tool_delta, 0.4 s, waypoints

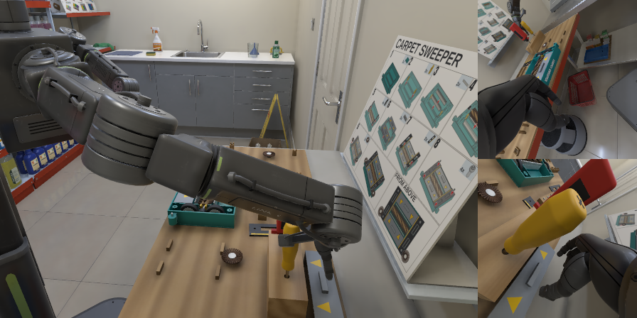R 172 434 451, 20 98 -2, 10 0 100, 42, tips 13 2 104, 13 76 105, 5 36 63, -8 34 55, -18 33 50. L -338 435 997, 0 100 0, -65 0 76, 12, tips 13 -22 104, 13 -57 105, 5 -37 63, -8 -34 55, -18 -33 50. Base. Camera 548, 1 44 90, 100 -1 0

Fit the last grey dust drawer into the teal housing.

R509500552500499499501t500500500i500500500m500500500r500500500l500500500 L500500500500500500499t500500500i500500500m500500500r500500500l500500500 B500500500
